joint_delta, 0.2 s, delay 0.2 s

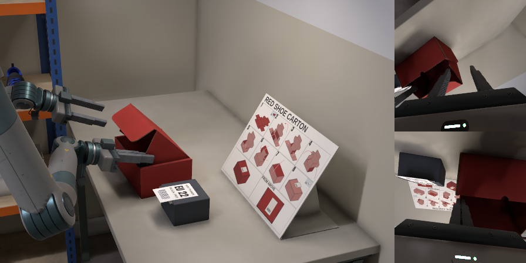R joints 15 22 -64 105 -50 -75 85, 598 -111 129, 95 -16 -26, 17 98 3, 2. L joints -1 27 -34 125 -19 -52 19, 569 156 179, 91 -15 -39, 31 87 38, 62. Torso joints 891. Base. Camera -130 -1405 898, 52 75 -42, 83 -56 3

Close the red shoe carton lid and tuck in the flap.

R499500499499496502504498 L697554365575652235218500 B500500500
